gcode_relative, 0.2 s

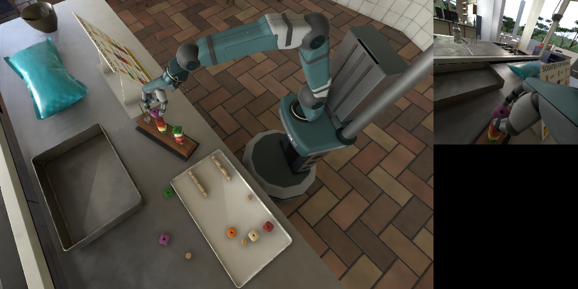R 700 -2 192, 24 37 -90, 84 -55 0, 17, tips 15 24 124, 16 68 125, 6 45 63. Camera 583 477 810, -9 -43 -90, -97 23 -1

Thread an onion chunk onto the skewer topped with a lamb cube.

G91 G1 X0.0 Y0.2 Z-7.5 A0.0 B0.0 C0.0 S1.9
